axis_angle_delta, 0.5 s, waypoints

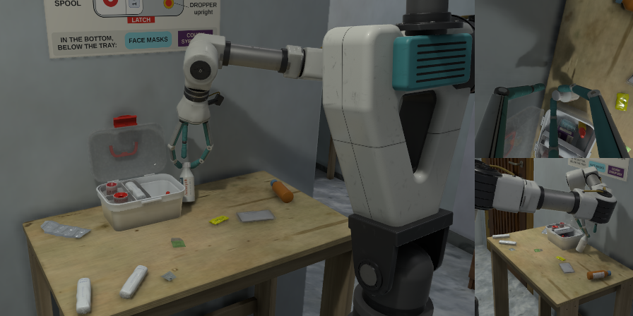R 673 13 101, 33 -3 -94, -90 30 -33, 29, tips 0 -29 199, 15 8 201, -15 8 201. Base. Camera -397 578 558, 78 -53 -35, -55 -83 3

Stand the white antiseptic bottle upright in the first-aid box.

position: -3.5 1.6 0.3; rotation: -0.43 -0.82 0.37 16.6; gripper: 1.4; thumb: 0.0 0.0 0.0; index: -0.5 0.0 -0.1; middle: 0.5 -0.1 -0.1
base: 0.0 0.0 0.0
